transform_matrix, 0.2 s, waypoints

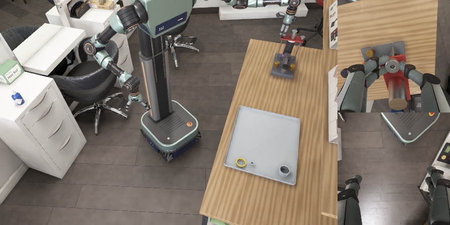R 159 -337 817, 0 0 -100, 64 77 0, 126, tips 0 -75 146, 12 74 147, -12 74 147. L 452 683 1070, -1 0 -100, -30 95 0, 18, tips 0 17 145, 12 -17 146, -12 -18 146. Base. Camera 1234 -810 2129, -54 35 -77, 61 79 -6
right matrix: -0.767 0.641 -0.001 0.159 0.641 0.767 -0.003 -0.337 -0.002 -0.003 -1.000 0.817; gripper: 0.126; thumb: 0.000 -0.075 0.146; index: 0.012 0.074 0.147; middle: -0.012 0.074 0.147
left matrix: -0.954 -0.300 -0.008 0.452 -0.300 0.954 -0.002 0.683 0.008 0.000 -1.000 1.070; gripper: 0.018; thumb: 0.000 0.017 0.145; index: 0.012 -0.017 0.146; middle: -0.012 -0.018 0.146
base: 0.000 0.000 0.000

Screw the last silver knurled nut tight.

right matrix: -0.767 0.641 0.000 0.159 0.641 0.767 -0.003 -0.338 -0.002 -0.002 -1.000 0.817
left matrix: -0.983 0.184 -0.008 0.453 0.184 0.983 0.001 0.682 0.008 -0.001 -1.000 1.070; gripper: 0.003; thumb: 0.000 0.006 0.141; index: 0.012 -0.010 0.144; middle: -0.012 -0.009 0.143
